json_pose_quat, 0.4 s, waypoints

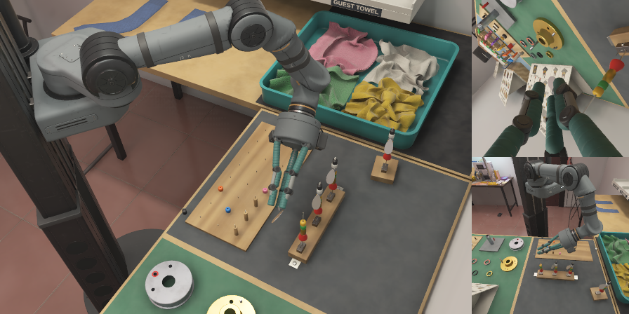R 409 -356 972, -55 -68 -49, 34 36 -87, 15. Base. Camera 185 -996 1908, 14 64 -75, 95 -31 -9
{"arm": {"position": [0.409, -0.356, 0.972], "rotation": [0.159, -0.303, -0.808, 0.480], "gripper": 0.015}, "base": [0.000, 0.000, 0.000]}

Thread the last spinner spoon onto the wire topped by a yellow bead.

{"arm": {"position": [0.427, -0.366, 0.992], "rotation": [-0.071, -0.591, -0.625, 0.505], "gripper": 0.009}}
